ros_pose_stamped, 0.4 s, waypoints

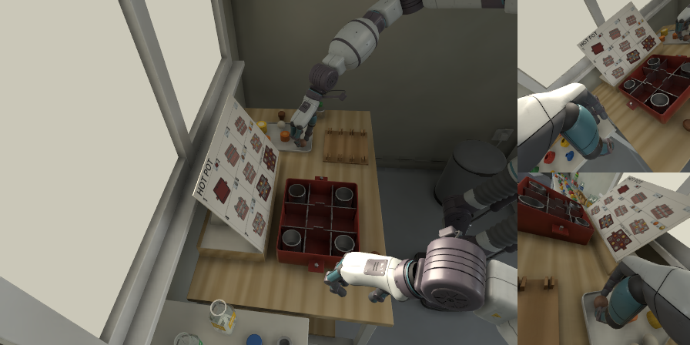R 728 -141 38, 4 5 -100, 63 78 6, 13, tips 22 34 153, 24 80 155, 9 55 87. L 549 514 214, 0 0 -100, -97 25 0, 44, tips 21 -26 153, 30 -90 155, 6 -90 154. Base. Camera 654 819 928, 18 -64 -74, -98 -18 -9
right_pose: {position: {x: 0.7281, y: -0.1415, z: 0.0382}, orientation: {x: 0.332, y: 0.943, z: 0.029, w: 0.012}}
right_gripper: {position: 0.0128}
right_thumb: {thumb_x: 0.0218, thumb_y: 0.0344, thumb_z: 0.1529}
right_index: {index_x: 0.0235, index_y: 0.0803, index_z: 0.1548}
right_middle: {middle_x: 0.0091, middle_y: 0.0548, middle_z: 0.0872}
left_pose: {position: {x: 0.5491, y: 0.5137, z: 0.2138}, orientation: {x: 0.613, y: -0.790, z: 0.000, w: 0.000}}
left_gripper: {position: 0.0436}
left_thumb: {thumb_x: 0.0210, thumb_y: -0.0262, thumb_z: 0.1532}
left_index: {index_x: 0.0303, index_y: -0.0903, index_z: 0.1545}
left_middle: {middle_x: 0.0057, middle_y: -0.0900, middle_z: 0.1543}
base: {forward: 0.0000, left: 0.0000, turn_left: 0.000}

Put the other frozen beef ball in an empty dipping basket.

right_pose: {position: {x: 0.7233, y: -0.1298, z: 0.0848}, orientation: {x: 0.328, y: 0.944, z: 0.029, w: 0.012}}
right_gripper: {position: 0.0000}
right_thumb: {thumb_x: 0.0222, thumb_y: 0.0377, thumb_z: 0.1523}
right_index: {index_x: 0.0235, index_y: 0.0779, index_z: 0.1542}
right_middle: {middle_x: 0.0090, middle_y: 0.0548, middle_z: 0.0876}
left_pose: {position: {x: 0.5486, y: 0.5135, z: 0.2136}, orientation: {x: 0.611, y: -0.792, z: -0.001, w: 0.003}}
left_thumb: {thumb_x: 0.0212, thumb_y: -0.0261, thumb_z: 0.1532}
left_index: {index_x: 0.0303, index_y: -0.0904, index_z: 0.1545}
left_middle: {middle_x: 0.0057, middle_y: -0.0901, middle_z: 0.1542}
base: {forward: 0.0000, left: 0.0001, turn_left: -0.001}
